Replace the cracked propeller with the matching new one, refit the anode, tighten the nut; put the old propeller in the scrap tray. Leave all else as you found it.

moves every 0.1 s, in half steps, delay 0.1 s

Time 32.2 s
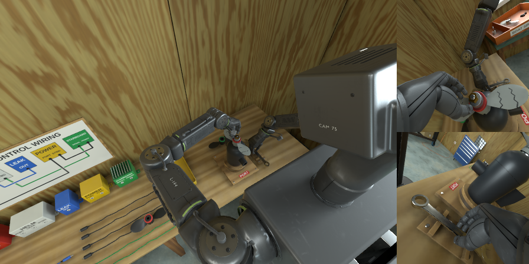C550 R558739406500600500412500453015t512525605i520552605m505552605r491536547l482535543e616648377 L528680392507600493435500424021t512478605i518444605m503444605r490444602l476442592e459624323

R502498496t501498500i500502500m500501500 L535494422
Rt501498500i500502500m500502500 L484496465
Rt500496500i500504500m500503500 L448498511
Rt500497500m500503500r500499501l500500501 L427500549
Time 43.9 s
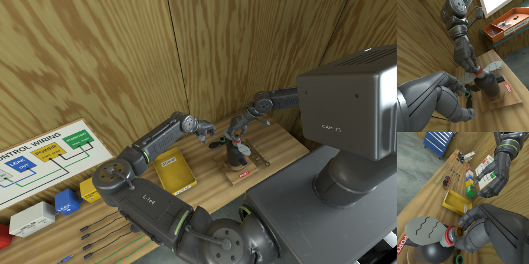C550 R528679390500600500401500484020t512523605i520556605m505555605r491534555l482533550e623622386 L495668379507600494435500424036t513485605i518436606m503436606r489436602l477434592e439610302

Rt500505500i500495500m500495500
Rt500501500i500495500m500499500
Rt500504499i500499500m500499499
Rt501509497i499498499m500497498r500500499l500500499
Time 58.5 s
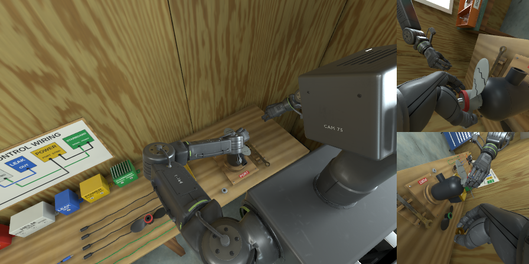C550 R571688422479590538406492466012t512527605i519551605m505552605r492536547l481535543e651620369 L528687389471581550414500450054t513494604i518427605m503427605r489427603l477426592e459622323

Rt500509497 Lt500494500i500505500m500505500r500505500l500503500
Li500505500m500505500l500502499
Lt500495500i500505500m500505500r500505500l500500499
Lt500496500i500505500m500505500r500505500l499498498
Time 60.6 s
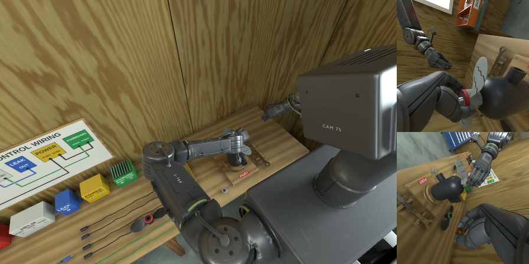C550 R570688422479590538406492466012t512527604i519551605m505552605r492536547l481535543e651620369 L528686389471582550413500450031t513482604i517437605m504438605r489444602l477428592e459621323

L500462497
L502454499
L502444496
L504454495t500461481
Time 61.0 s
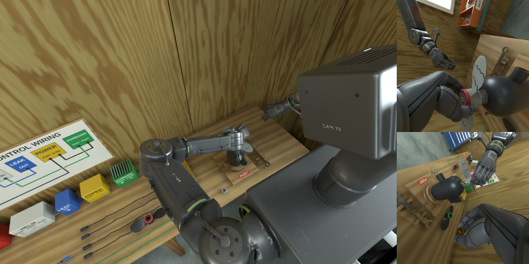C550 R570688422479590538406492466012t512527604i519551605m505552605r492536547l481535543e651619369 L528680389471582550414500450031t516481604i516436605m503439605r489444602l477428592e458616324

hold
hold
Rt499509497i500496498
L499498498
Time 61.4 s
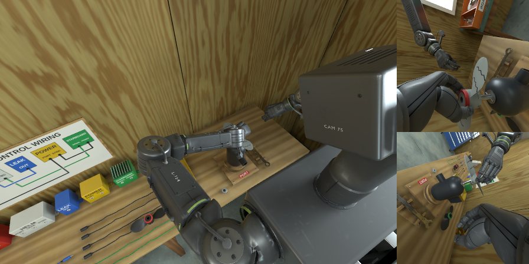C550 R571688422479590538406492466012t512527604i519551605m505552605r492536547l481535543e651619369 L528677389471581550414500450031t513481604i516436605m503438605r489444602l477428593e458614324

L499494498
L499470498
L495444496
L467444492e474450482
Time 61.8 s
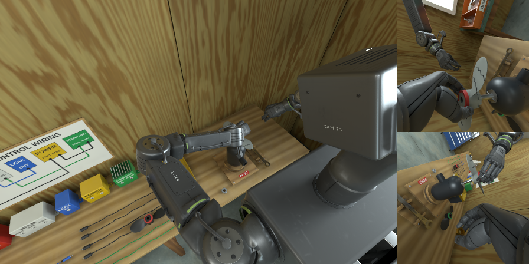C550 R571688422479590538406492466012t511527604i520550604m505552605r492536547l481535543e651620369 L528673389471581550414500450031t513481604i516436605m503438605r489444602l477428593e457611324

L432460485e454458461
L396484480500502500500t502461481i501527491m501514495e438462439
Rt502510497 L373498476
L363506476
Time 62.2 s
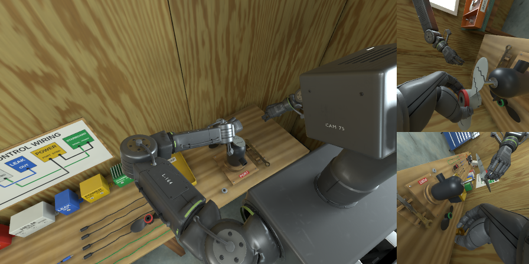C550 R571688422479590538406492466012t511527604i520550604m505552605r492536547l481535543e651619369 L513668387471581551413500450031t510481604i517437605m503438605r489444602l477428593e448604314

L362508474
L365510475
L365510475500502500500t507462483i499526492m500516495
L369518477
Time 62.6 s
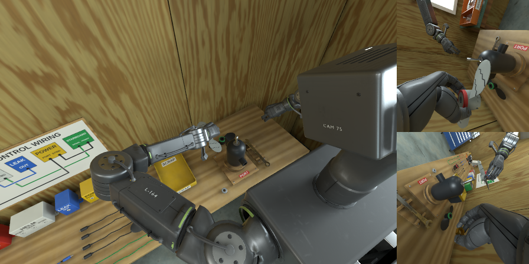C550 R570688422479590538406492466012t512527604i520551604m505552605r492536547l481535543e651619369 L493670384472581551413500451031t508480604i518437605m503437605r489444602l477428593e440602303

L375526478
L383538479
L391550480t508462482i500527491
L401566480
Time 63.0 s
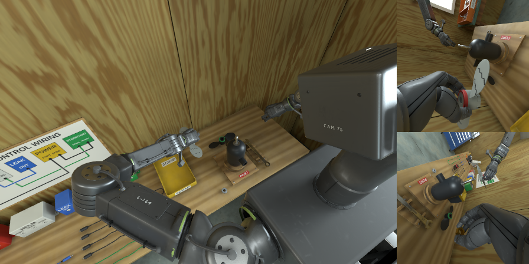C550 R570688422479590538406492466012t512527604i520551604m505552605r492536547l481535543e651619369 L469676380473581551412501452031t509481604i517436605m502437605r489444602l477428593e435597292

L411578481
L421594483500500503500
L429604485
L435616486
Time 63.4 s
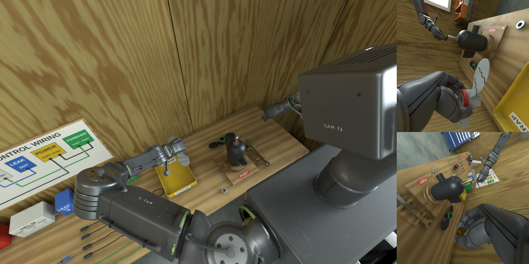C550 R570688422479590539406493466012t512527604i520551604m505552605r492536547l481535543e651619369 L456689378472581551412500452031t510481604i518436605m502437605r489444602l477428593e434601292

L441620487
L443622487e517602517
L449616488e522604513
L463582487e518578507
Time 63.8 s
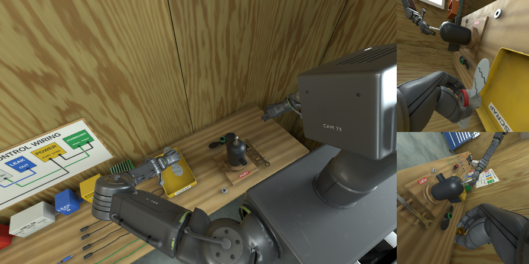C550 R570688422479590539406493466012t512527604i520551604m505552605r492536547l481535543e651619369 L445710377472581551412500452031t511481604i518436605m502437605r489444602l477428593e436615295

L481542491e511542502
hold
hold
L502498499500500500500t508462482
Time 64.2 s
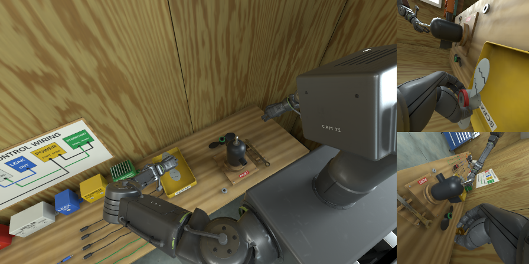C550 R570688422479590539406493466012t512527604i520551604m505552605r492536547l481535543e651619369 L441718376472581551412500452031t511481604i518436605m502437605r489444602l477428593e438625295

L502498499
hold
L500502497
L500522497
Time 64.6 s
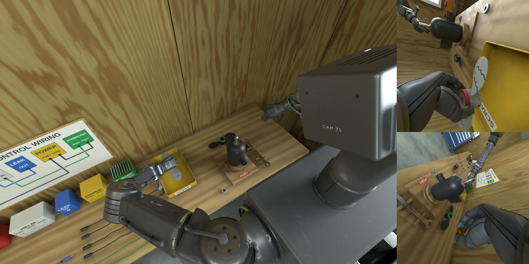C550 R570688422479590538406493466012t512527604i520551604m505552605r492536547l481535543e651620369 L441718376472581551412500452031t514481604i518436605m502439605r489444602l477428593e438625296

L500544497
L500558497t503461482
L502560499
L502556499
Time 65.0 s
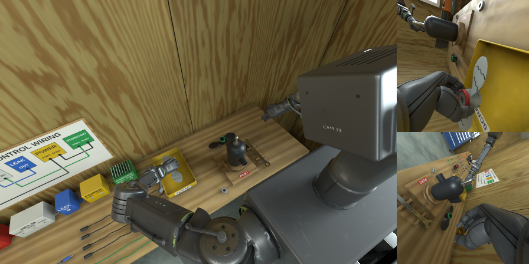C550 R570688422479590538406493466012t512527604i520551604m505552605r492536547l481535543e651619369 L441727376472581551412500452031t515481604i518436605m502439605r489444602l477428593e442633298

L500552497
L502540496t502462482m502514495
L500534497t501470488i499521494m501511496
L500522497t500489498i500507499m500504499
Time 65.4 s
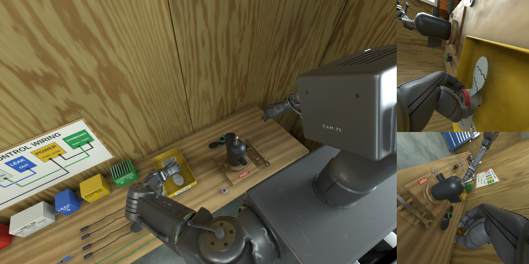C550 R570688422479590538406493466012t512527604i520551604m505552605r492536547l481535543e651619369 L441735376472581551412500452031t514481604i518436605m503438605r489444602l477428593e446639300

Lt501500500i500499500m499500500r500499500l500499500
Lt501501500i500499500m500499500r500498500
Lt502501500i500498500m500499500r500497500l500498500
Lt502501500i500498500m500498500r500497500l500498499
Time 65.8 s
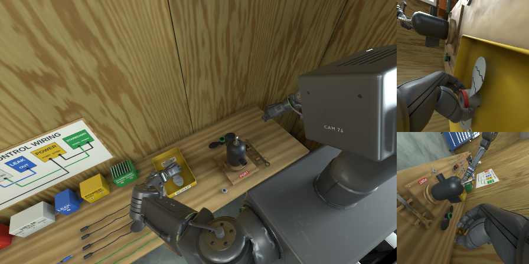C550 R571688422479590539406492466012t512527604i520551604m505552605r492536547l481535543e651619369 L442737376472581551412500452035t513484604i518434605m502437606r489443602l476427592e448642300

Lt501506500i500494500m500495500r500493500l500495498
Lt500512500i500490500m500490500r500487500l500491496
Lt499509500i499493500m501493500
Li499498500m501497500r500492500l500494498
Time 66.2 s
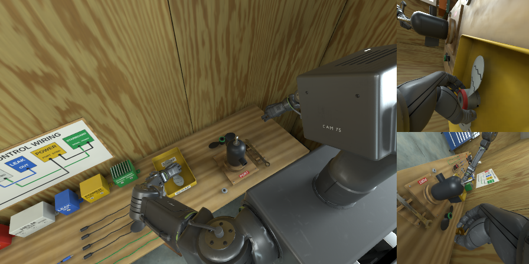C550 R570688422479590538406493466012t512527604i520551604m505552605r492536547l481535543e651620369 L441737376472581551412500452051t514492605i518426606m502429606r489433602l477423591e448642300

Lt499500500i499502500
Li500503500
Lt499499500l500501500
Ll500503501
Ll500503501
Ll500504502
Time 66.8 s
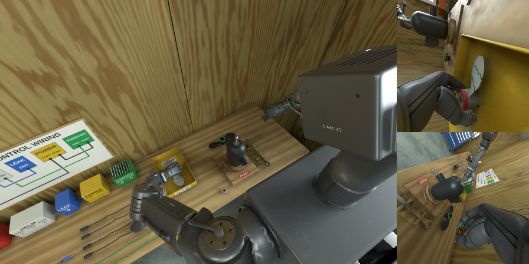C550 R570688422479590538406493466012t512527604i520551604m505552605r492536547l481535543e651620369 L441737376472581551412500452052t513493604i518428606m503428606r489428602l477422590e448642300

L500492497t500502500i500498500m500498500r500498500l500501501
L501466494l500502501
L503434490l500501500
L503414483
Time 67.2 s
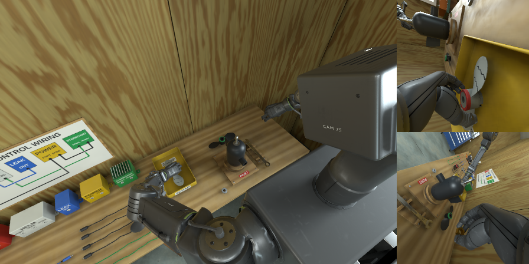C550 R570688422479590538406492466012t512527604i520551604m505552605r492536547l481535543e651620369 L441734376472581551412500452055t513494604i518427606m503427606r489426602l477424591e447641300

L503414478500498500500
L499428471500484500500
L495444466502470499500
L490458463502458499500
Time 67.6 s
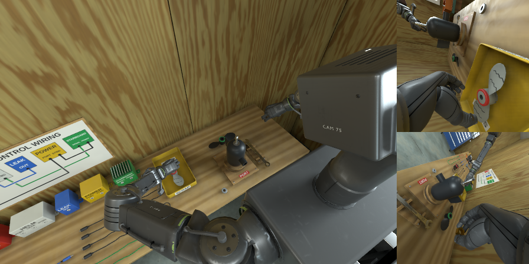C550 R570688422479590538406492466012t512527604i520551604m505552605r492536547l481535543e651619369 L441720372469581549415499447056t513495604i518426606m503426606r489426602l478428592e438628292

L486466458500454500500
Rt502509497m500494497 L483470456499452498500
L480472455500454500500e506548406
L479474454500452500500e511542420
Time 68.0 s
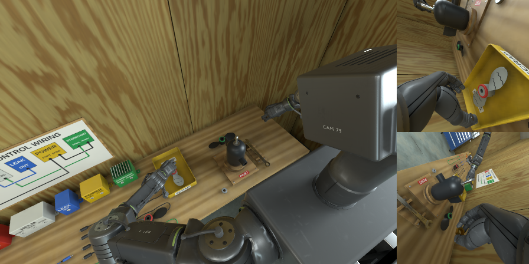C550 R570688422479590538406492466012t513527604i520551604m505551605r492536547l481535543e651620369 L439715365457582539432500426056t513495604i518426606m503426606r489426602l478428592e434632275

L478474457501452502500
L478474457501452502500
L478474457501452502500
L479478454501452502500
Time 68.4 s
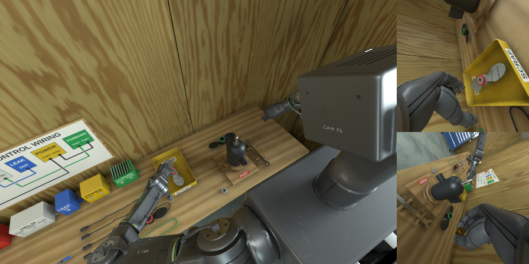C550 R570688422479590538406492466012t513527604i520551604m505551604r492536547l481535543e651620369 L435710357448582525456499410056t513495604i518426606m503426606r489426602l478428592e436638262

L479484448501452502500
L479494444501452502500
L479500441501452502500
Rt500510497m500495498 L478508437500452500500
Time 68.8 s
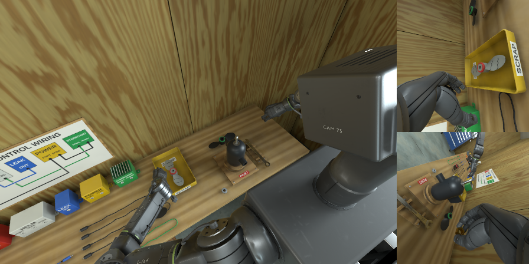C550 R570688422479590538406493466012t513527604i520551604m505551604r492536547l481535543e651620369 L431708348442581509484500401056t513495604i518426606m503426606r489426602l478428592e437640255

L476514431500452500500
L474522424500452500500
L475528422498452501500
L474532420498452501500
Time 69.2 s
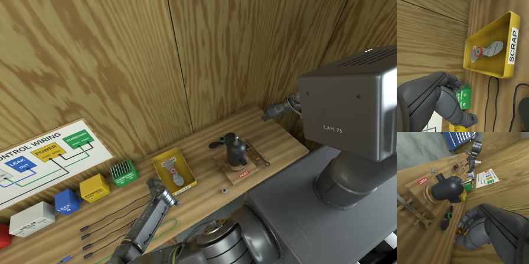C550 R570688422479590538406493466012t513527604i520551604m505551604r492536547l481535543e651620369 L426711335442581493513500401056t513495604i518426606m503426606r489426602l478428592e438641250

L473536418498452501500
L473536416498452501500e507504485
L474534420500456503500
L480524443501468502500
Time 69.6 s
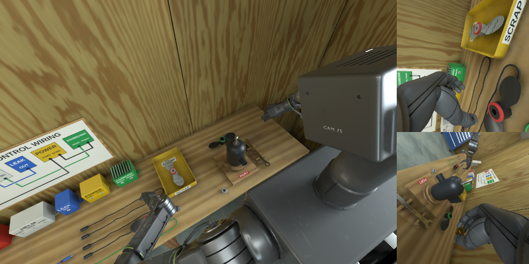C550 R570688422479590539406493466012t513527604i520551604m505551604r492536547l481535543e651620369 L422717321447581476540499409056t513495604i518426606m503426606r489426602l478428592e440642246

L490512470500484500500
hold
Rt499510497
hold
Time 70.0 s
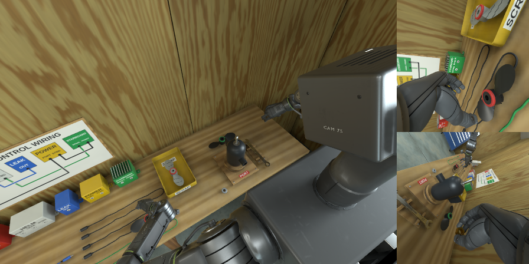C550 R570688422479590539406493466012t513527604i520551604m505551605r492536547l481535543e651620369 L420719315449581471550499413056t513495604i518426606m503426606r489426602l478428592e440642245

L502504499
L495536496
L488568494
L488580494
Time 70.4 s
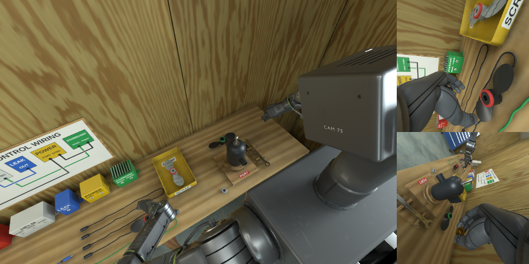C550 R570688422479590539406493466012t512527604i520551604m505551605r492536547l481535543e651620369 L419723315449581470550499413056t513495604i518426606m503426606r489426602l478428592e441643245

L492572496
L498556497
L500544497
L502526496
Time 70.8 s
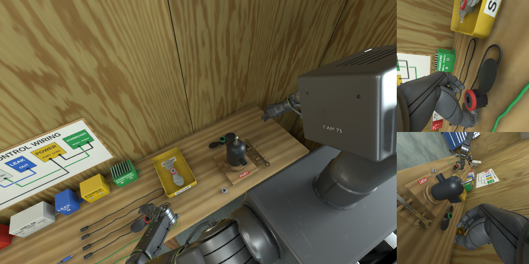C550 R570688422479590539406493466012t512527604i520551604m505551605r492536547l481535543e651620369 L418736315449581470550499413056t513495604i518426606m503426606r489426602l478428592e445651249

L500512497
hold
Lt500497500i500502500m500503500r500503500l499499499
Lt500495500i500504500m500505500r500505500l499502499
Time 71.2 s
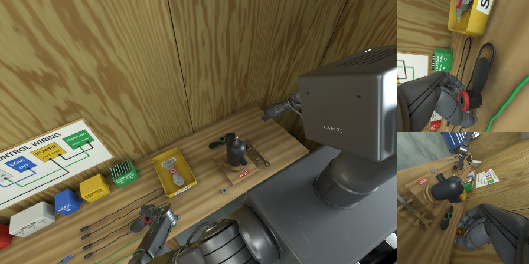C550 R570688422479590539406493466012t512527604i520551604m505551605r492536547l481535543e651620369 L418737315449581470549499413056t513495604i518426606m503426606r489426602l478428592e446652249

Lt500495500i500504500m500505500r500505500
Lt500495500i500504500m500505500r500505500
Lt500495500i500505500m500506500r500505500l500503500
Lm500506500r500505500l500505500
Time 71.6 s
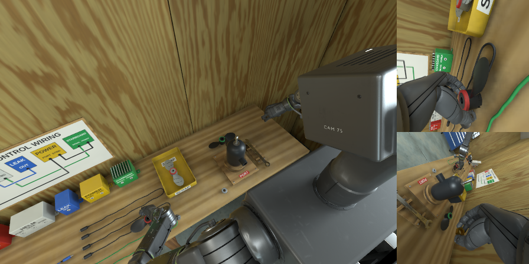C550 R570688422479590539406493466012t512527604i520551604m505551605r492536547l481535543e651620369 L418737315449581471550499413044t513489605i518431606m503433606r489432602l477430592e446652249

Lt500496500i500505500m500506500r500505500l500505500
Lt500496500i500505500m500506500r500505500l500504500
Lt500496500i500506500m500506500r500505500l500505500
Rt501510497 Lt500499500i500501500m500501500r500505500l500506500
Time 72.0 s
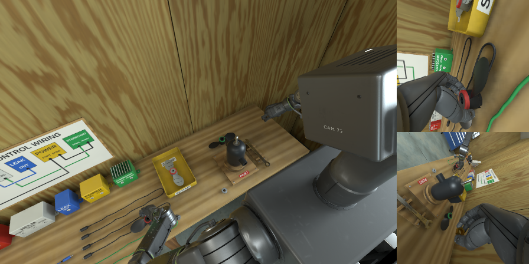C550 R570688422479590539406493466012t512527604i520551604m505551605r492536547l481535543e651620369 L418737315449581471550499413035t513486605i518436606m503439606r489439602l477436592e446652249

Lt501488498i500505499m500503499r500504500l500505500
Lt502476494i500511497m500505497
Lt502469490i499516496m501508497
Lt502472491m501509497
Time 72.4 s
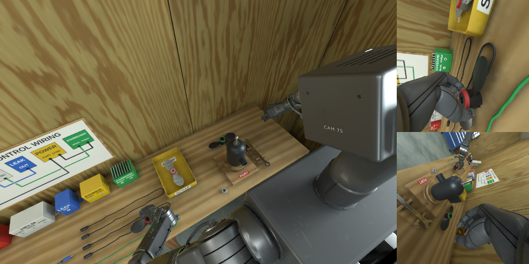C550 R570688422479590539406493466012t512527604i520551604m505551605r492536547l481535543e651620369 L418737315449581470550499413032t513483604i518437605m503440605r489443602l477442592e446652249

Lt502472491i499519496m501511497r500502500l500502500
Lt502473491i500519495
hold
hold
L502472499
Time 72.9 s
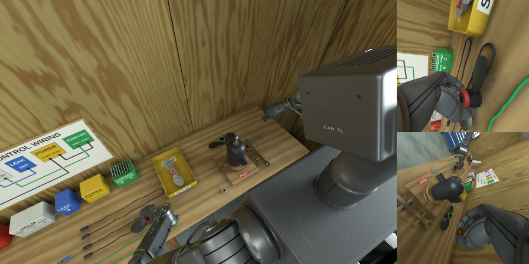C550 R570688422479590539406493466012t512527604i520551604m505551605r492536547l481535543e651620369 L418737315449581471550499413031t513482604i518437605m503440606r489445602l477443592e446652249

L502446499
L506424501e474456484
L513420508500502500500
L535420524500514500500
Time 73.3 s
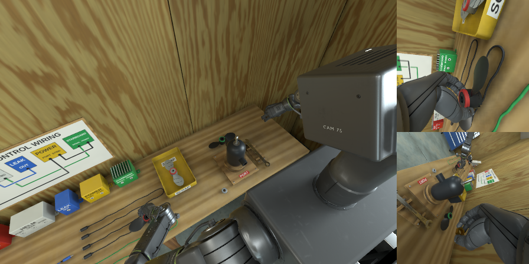C550 R570688422479590539406493466012t512527604i520551604m505551605r492536547l481535543e651620369 L418730315449581471550499413031t513482604i519437605m504440606r489445602l477443592e443648247

L560422541500526500500
L580422558498536501500
L590424565498540501500
L592426569497542500500
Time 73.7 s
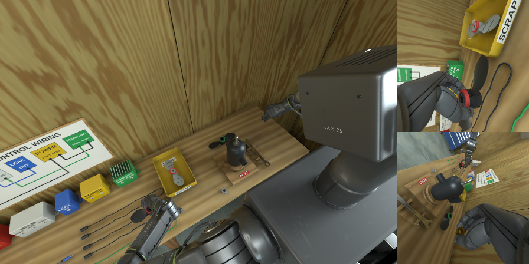C550 R570688422479590539406493466012t512527604i520551604m505551605r492536547l481535543e651620369 L426717321446581477538499408031t513482604i519437605m504440606r489445602l477443592e441643246

L595426569499542498500
L594426570499542498500e494504536
L592426569500542500500e495506544
L592424569500542500500e495508551
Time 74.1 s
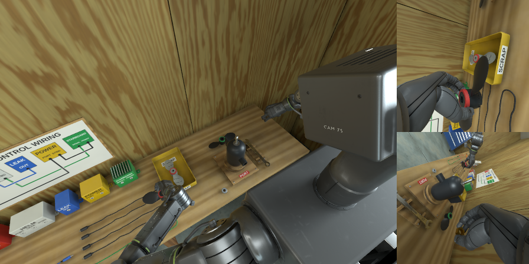C550 R570688422479590539406493466012t512527604i520551604m505551605r492536547l481535543e651620369 L442704334442581490514498401031t513482604i519437605m504440606r489445602l477443592e440643250

L594424567499542498500e499512556
L595424569499542498500e500512564
L592426569499542498500e503510572
L592426569500542500500e506508580
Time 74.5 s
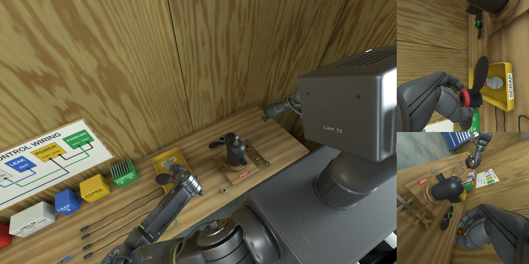C550 R570688422479590538406493466012t512527604i520551604m505551605r492536547l481535543e651620369 L459691346441581504489497401031t513482604i519437605m504440606r489445602l477443592e439645259

L592426569500542500500e508504586
L592426569500542500500
L592428569499540498500
L593436566499540498500
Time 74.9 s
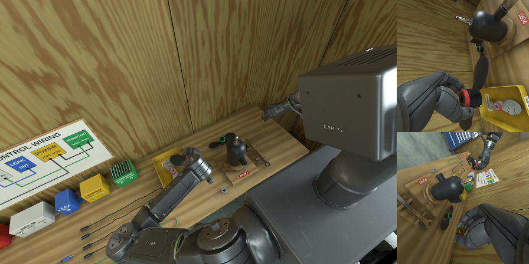C550 R570688422479590539406493466012t512527604i520551604m505551605r492536547l481535543e651619369 L477677361445581520462496408031t513482604i519437605m504440606r489445602l477443592e442646278

L596444564500542497500e519480597
L598454560500544497500e517468594
L601464557499544498500e522468591
L605474555499544498500e533478585
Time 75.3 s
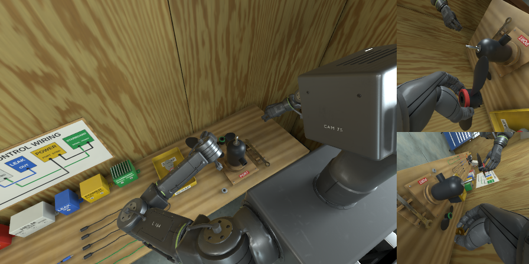C550 R571688422479590538406493466012t512527604i520551604m505551605r492536547l481535543e651620369 L492668371451582531443496418031t513482604i519437605m504440606r489445602l477443592e444644291

L606484554500544500500e541488579
L608492550500544497500
Rt502510497 L607498548500544497500
L599504544500542497500
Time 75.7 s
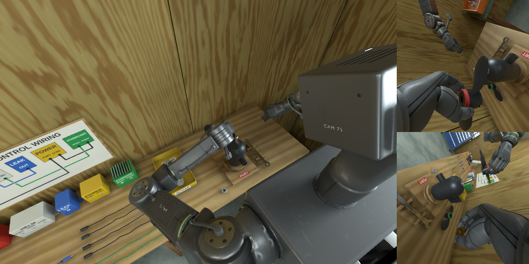C550 R571688422479590538406493466012t512527604i520551604m505551605r492536547l481535543e651619369 L513665383462582543421495439031t513482604i519437605m504440606r489445602l477443592e453641309

L584510537499536498500
L557522523500524500500
L527532510
L506528501
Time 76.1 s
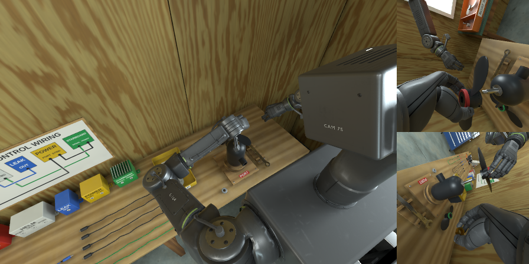C550 R571688422479590538406492466012t513527604i520551604m505551605r492536547l481535543e651619369 L527666389471582548411495455031t513482604i519437605m504440606r489445602l477443592e459640315

hold
hold
hold
Rt500510497
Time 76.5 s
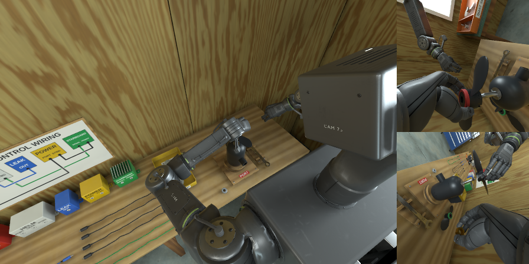C550 R570688422479590539406493466012t513527604i520551604m505551605r492536547l481535543e651619369 L528670389471582549410495456031t513482604i519437605m504440606r489445602l477443592e460642314

L500500497500500497500t503472491m500511496
L500504497499500496500
L498510497497498492500
L498514497
